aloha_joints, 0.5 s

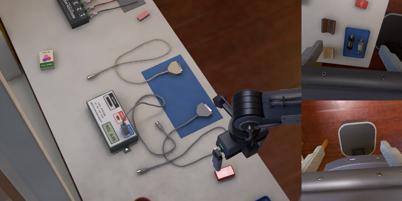R joints -39 30 9 86 -18 80 54, 374 48 321, 0 0 -100, 0 -100 0, 110. L joints 54 -4 -7 86 -10 79 -59, 196 572 335, 1 2 -100, 5 -100 -1, 110. Torso joints 536. Camera -210 931 1482, 48 -18 -86, -45 -89 -7
[0.943, -0.076, -0.131, 1.508, -0.172, 1.380, -1.025, 1.00, -0.687, 0.525, 0.161, 1.505, -0.317, 1.396, 0.937, 1.00, 0.536]

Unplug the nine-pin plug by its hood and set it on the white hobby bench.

[0.851, 0.076, -0.056, 1.500, -0.239, 1.119, -0.504, 0.96, -0.687, 0.526, 0.161, 1.505, -0.317, 1.394, 0.937, 1.00, 0.536]
